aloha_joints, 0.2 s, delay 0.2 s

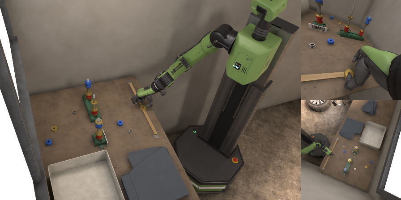R joints -5 31 120 -89 70, 443 -347 827, 16 8 -98, 55 -84 2, 30, tips 15 16 107, 16 78 107, 6 43 74, -10 40 66. Torso joints 687. Base. Camera 1371 327 2109, -57 -38 -73, -65 75 11
[-0.085, 0.537, 2.094, -1.546, 1.227, 0.31, 0.015, 0.016, 0.107, 0.016, 0.078, 0.107, 0.006, 0.043, 0.074, -0.010, 0.040, 0.066, 0.687, 0.000, 0.000, 0.000]

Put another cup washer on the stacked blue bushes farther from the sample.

[-0.113, 0.523, 2.106, -1.538, 1.223, 0.31, 0.016, 0.015, 0.107, 0.016, 0.078, 0.107, 0.006, 0.043, 0.074, -0.010, 0.040, 0.066, 0.687, 0.000, 0.000, 0.000]
